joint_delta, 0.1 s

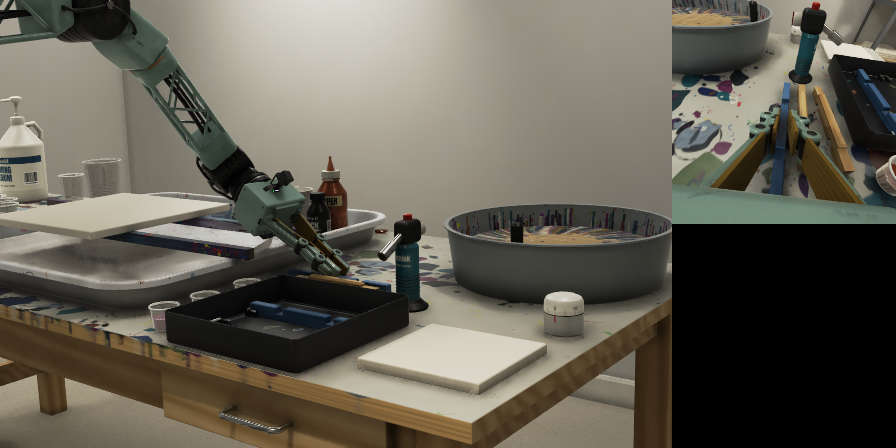R joints -3 79 60 115 -68 -45, 1012 -236 819, -2 -84 -54, -100 2 0, 15. Torso joints 224. Base. Camera -361 -1372 1236, 76 62 -18, 63 -78 -4

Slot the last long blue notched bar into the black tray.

R501470531499501501485 B500500500
